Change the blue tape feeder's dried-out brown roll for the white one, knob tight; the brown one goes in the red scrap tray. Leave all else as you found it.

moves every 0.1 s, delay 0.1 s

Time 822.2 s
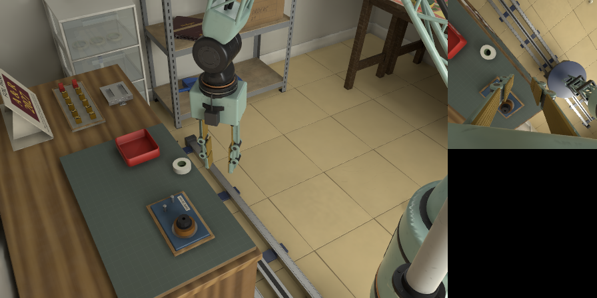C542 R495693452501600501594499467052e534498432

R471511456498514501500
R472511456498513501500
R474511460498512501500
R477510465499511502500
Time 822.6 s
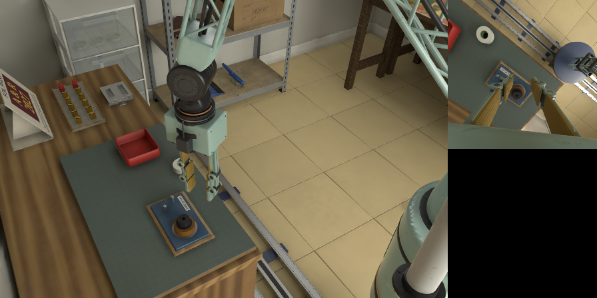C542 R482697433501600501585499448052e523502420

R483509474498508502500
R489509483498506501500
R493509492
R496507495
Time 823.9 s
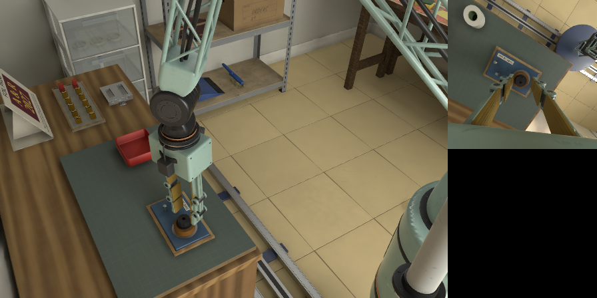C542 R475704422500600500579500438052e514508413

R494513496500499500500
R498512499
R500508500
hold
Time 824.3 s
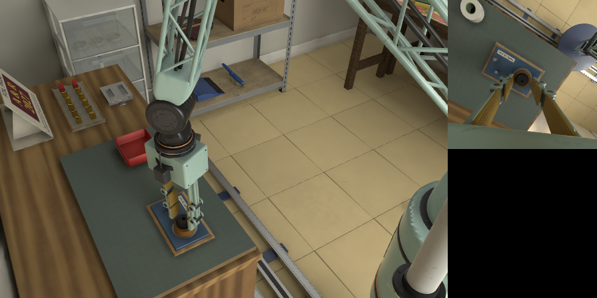C542 R473709421501600500579499439052e510513412

hold
hold
R499500500500500500460
R500500500500500500460
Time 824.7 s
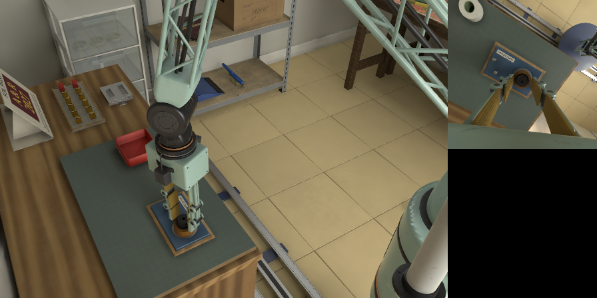C542 R473709421500600500579500439052e509513412

R500500500500500500460
R500500500500500500460
R500500500500500500471
hold
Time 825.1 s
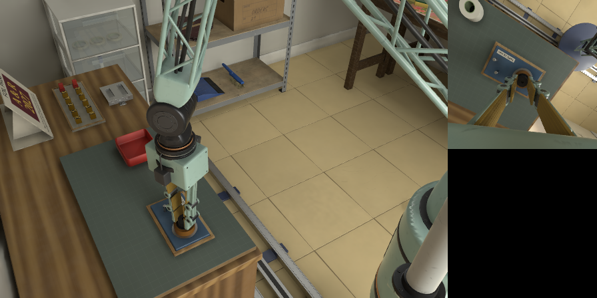C542 R473709421500600500579500439029e509513412

hold
hold
R500499500500483500500
R500499500500466500500
R500499500500460500500
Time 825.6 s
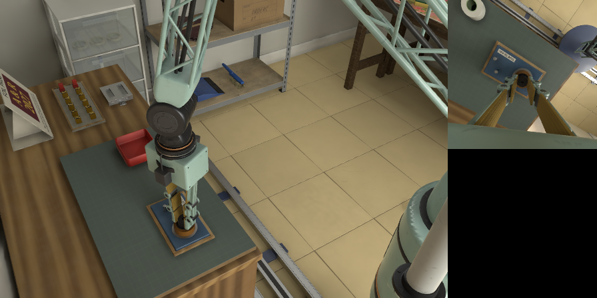C542 R473709421500600500585500447029e509513412

R500499500500460500500
R500499500500460500500
R500499500500460500500
R500499500500460500500
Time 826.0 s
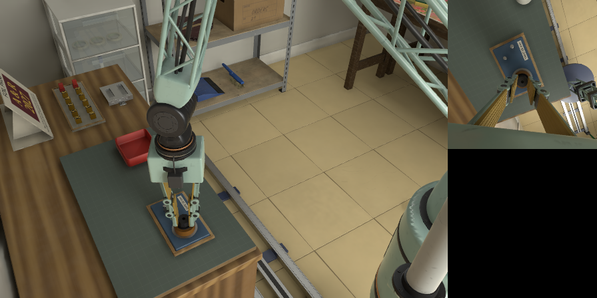C542 R473709421500600500600500505029e509513412

R500499500500460500500
R500499500499461500500
R500499500500461500500
R500499500500460500500
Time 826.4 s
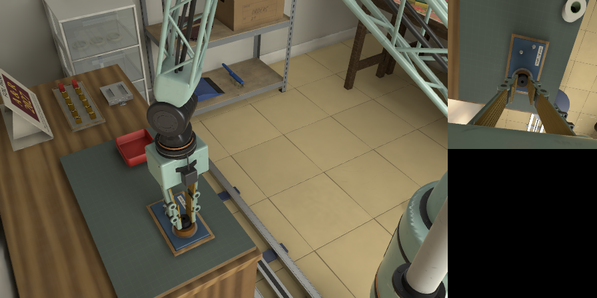C542 R473709421500600500579500561029e509513413

R500499500500460500500
R500499500500461500500
R500499500500461500500
R500499500500460501500
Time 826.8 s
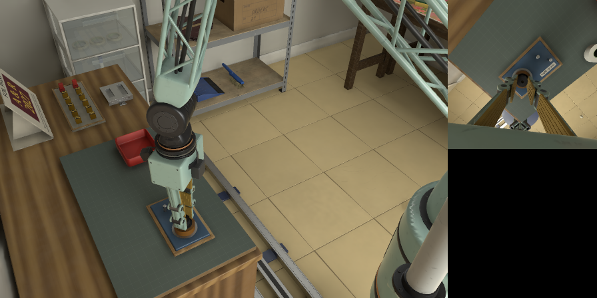C542 R473709421500600500530500595029e509513413

R500499500500460500500
R500499500500461500500
R500499500500461500500
R500499500500461500500
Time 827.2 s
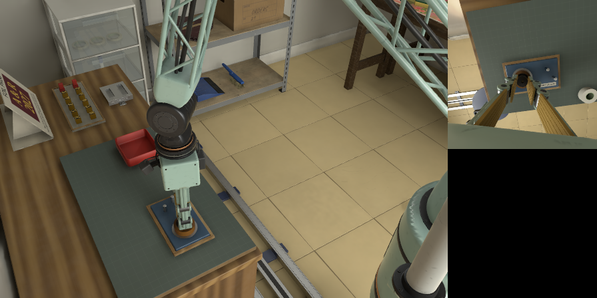C542 R473709421500600500470500595029e509513412

R500499500500460500500
R500499500500460500500
R500499500500460500500
R500499500500460500500
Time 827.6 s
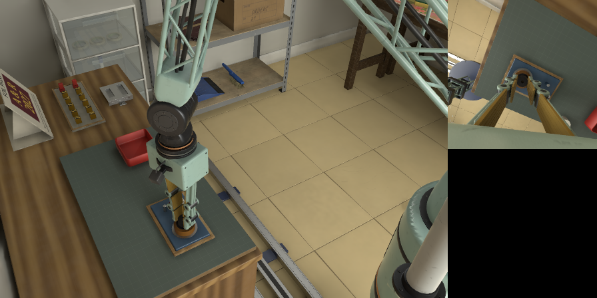C542 R473709421500600500421500561029e509513412

R500499500500461500500
R500499500500461500500
R500499500500460500500
R500499500499460500500
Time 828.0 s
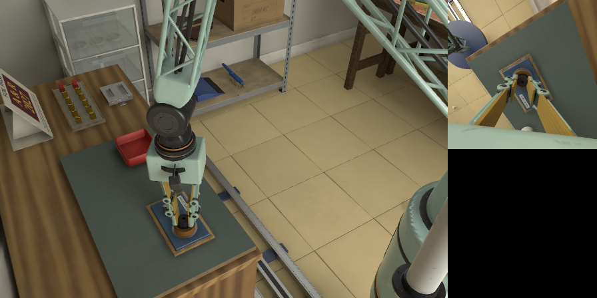C542 R473709421500600500400500505029e509513412

R500499500500460500500
R500499500500461500500
R500499500500461500500
R500499500500462500500
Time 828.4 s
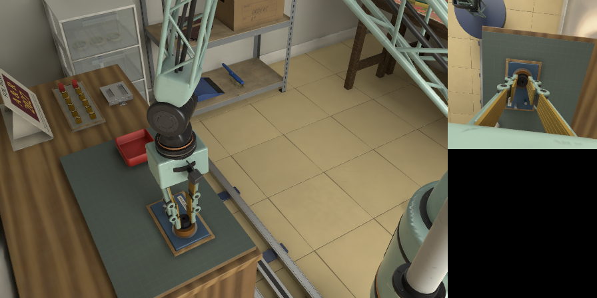C542 R473709421500600500415500447029e509513412

R500499500500474500500
hold
hold
hold
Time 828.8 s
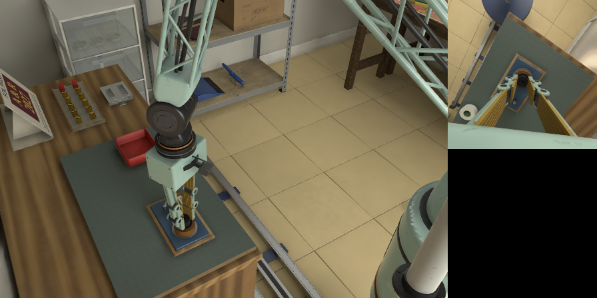C542 R473709421500600500441500419029e509513412

R500499500500500500510
hold
hold
hold
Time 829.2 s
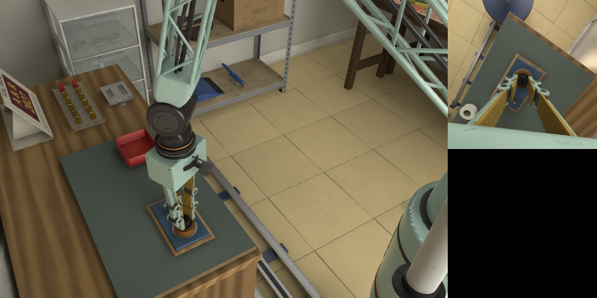C542 R473709421500600500442500419029e509513412

hold
hold
R500501500500507500500
R500501500500522500500
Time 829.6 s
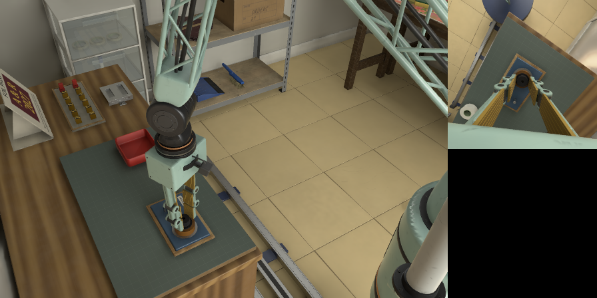C542 R473709421500600500442500419039e510513412

R500500500500534500500
R500499500500539500500
R500500500500540500500
R500500500500540500500
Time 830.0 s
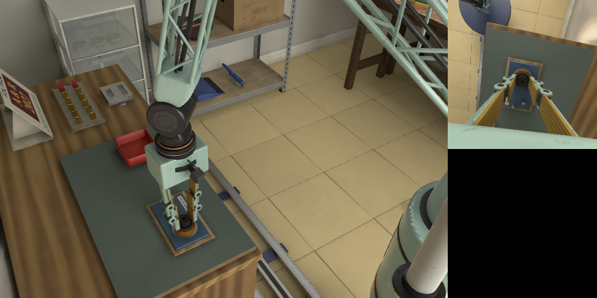C542 R473709421500600500412500452039e510513412

R500500500500539500500
R500500500500539500500
R500500500500539500500
R500500500500539500500
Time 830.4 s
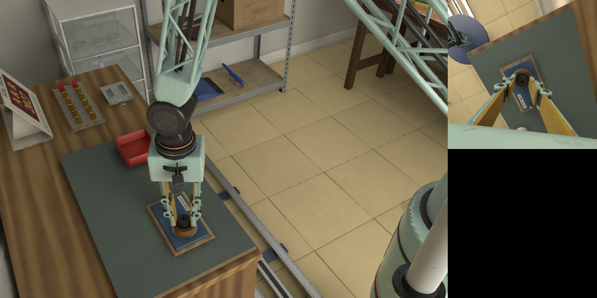C542 R473709421500600500401500511039e510513412

R500500500500539500500
R500500500500539500500
R500500500500539500500
R500500500500539500500
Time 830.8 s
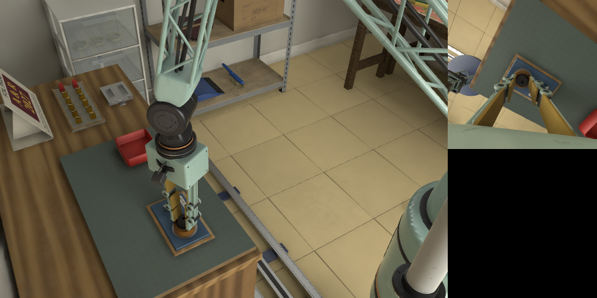C542 R473709421500600500424500565039e510513413

R500500500500539500500
R500500500500539500500
R500500500500539500500
R500500500500539500500
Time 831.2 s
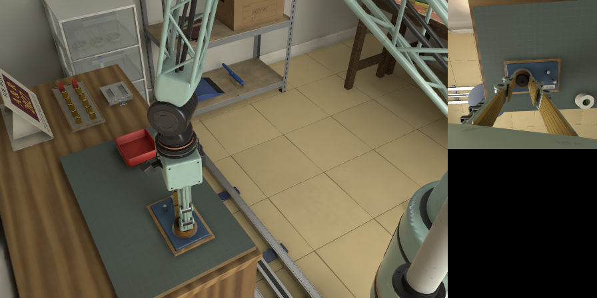C542 R473709421500600500475500597039e510513412

R500500500500539500500
R500500500500540500500
R500500500500540500500
R500500500500539500500
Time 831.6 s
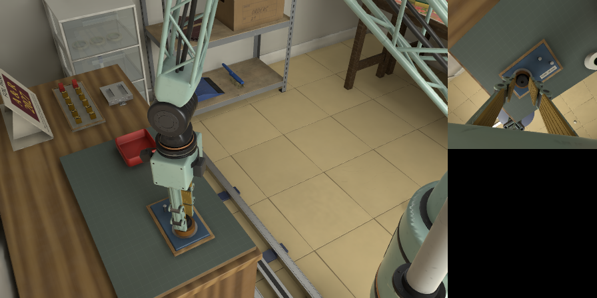C542 R473709421500600500534500594039e510513412

R500500500500539500500
R500500500500539500500
R500500500500539500500
R500500500500539500500
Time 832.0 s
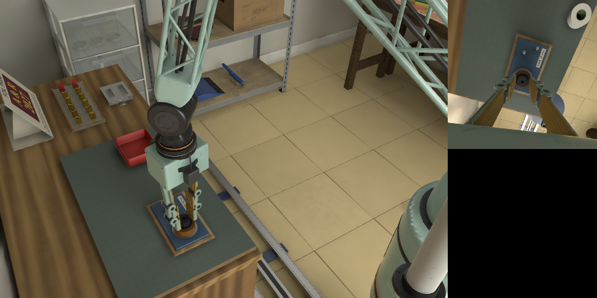C542 R473709421500600500582500558039e510513412

R500500500500539500500
R500500500499539500500
R500500500499539500500
R500500500500539500500
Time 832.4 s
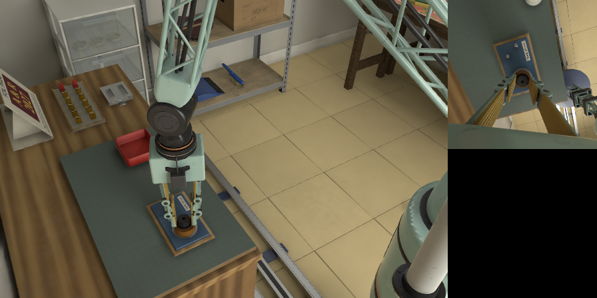C542 R473709421500600500600500501039e510513412

R500500500500539500500
R500500500500540500500
R500500500500540500500
R500500499500539500500
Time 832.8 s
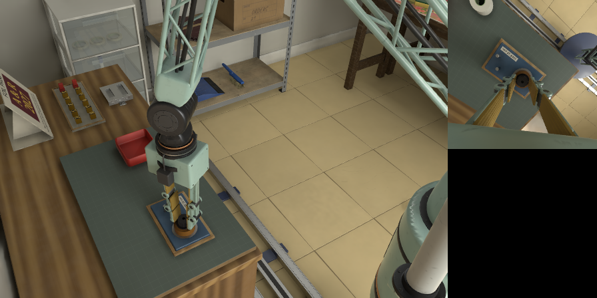C542 R473709421500600500583500444039e510513413

R500500500500539500500
R500500500500539500500
R500500500500537500500
R500500500500524500500
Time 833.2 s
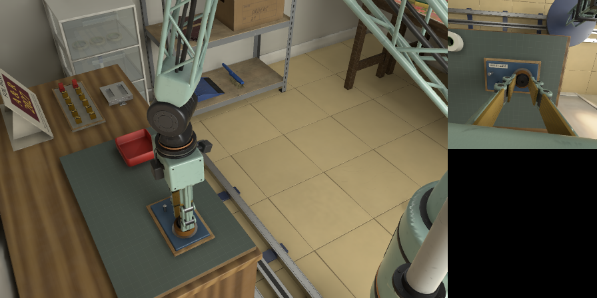C542 R473709421500600500536500407039e510513412

hold
hold
hold
R500500500500500500461
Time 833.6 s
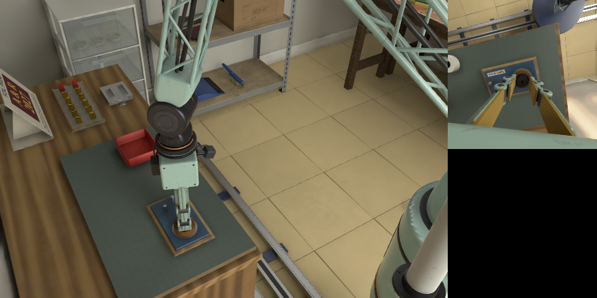C542 R473709421500600500516500401039e510513412

hold
hold
hold
hold
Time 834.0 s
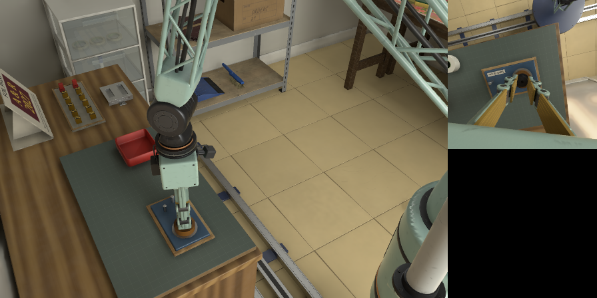C542 R473709421500600500515500401029e510513412

hold
R500500500500492500500
R500499500500476500500
R500499500500465500500
